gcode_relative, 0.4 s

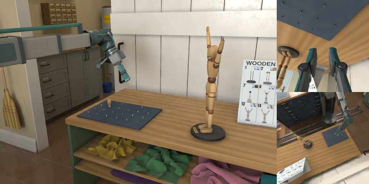R 784 -279 179, 10 -49 -87, 88 46 -15, 21. Base. Camera -230 -880 474, 84 45 -30, 46 -89 -2

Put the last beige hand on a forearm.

G91 G1 X-1.2 Y75.5 Z-46.8 A10.2 B-0.7 C1.3 S21.2
